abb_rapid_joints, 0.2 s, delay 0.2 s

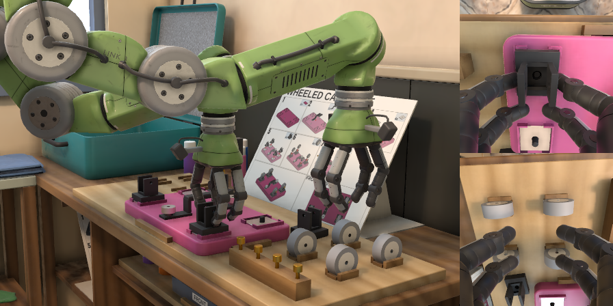R joints 13 4 56 47 129 136 -62, 547 -303 133, -1 0 -100, -100 2 1, 42, tips 18 -29 146, 18 29 147, -18 29 146, -18 -29 146. L joints -41 15 12 83 124 142 75, 421 -100 78, 0 1 -100, 2 100 1, 30, tips 18 23 147, 18 -23 146, -18 -15 144, -18 14 144. Torso joints 771. Base. Camera -167 -1060 404, 53 83 -19, 84 -54 0
T_ROB_R: MoveAbsJ [12.6,3.6,56.0,46.8,129.3,135.5,-62.4], vmax, fine, tool0;
T_ROB_R: g_MoveTo 41.8;
T_ROB_R: Set_thumb [18.5,-28.8,146.3];
T_ROB_R: Set_index [18.4,29.0,146.7];
T_ROB_R: Set_middle [-18.4,29.2,146.5];
T_ROB_R: Set_ring [-18.4,-29.4,146.4];
T_ROB_L: MoveAbsJ [-41.5,14.7,11.9,83.4,124.0,142.1,74.9], vmax, fine, tool0;
T_ROB_L: g_MoveTo 29.9;
T_ROB_L: Set_thumb [18.4,23.2,146.6];
T_ROB_L: Set_index [18.4,-22.7,145.9];
T_ROB_L: Set_middle [-18.4,-15.2,144.3];
T_ROB_L: Set_ring [-18.4,14.5,144.4];
Set_torso [770.6];
Set_base [0.0,0.0,0.0];

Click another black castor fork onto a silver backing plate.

T_ROB_R: MoveAbsJ [12.6,3.3,56.1,47.0,129.3,135.5,-62.4], vmax, fine, tool0;
T_ROB_R: g_MoveTo 42.0;
T_ROB_R: Set_thumb [18.5,-28.4,146.4];
T_ROB_R: Set_index [18.4,28.7,146.7];
T_ROB_R: Set_middle [-18.4,28.9,146.5];
T_ROB_R: Set_ring [-18.4,-29.3,146.4];
T_ROB_L: MoveAbsJ [-41.6,14.5,12.3,83.7,123.5,142.7,74.6], vmax, fine, tool0;
T_ROB_L: g_MoveTo 14.7;
T_ROB_L: Set_thumb [18.4,20.8,146.2];
T_ROB_L: Set_index [18.4,-18.6,145.2];
T_ROB_L: Set_middle [-18.4,-15.3,144.3];
T_ROB_L: Set_ring [-18.4,13.9,144.7];
Set_base [0.1,-0.1,0.0];
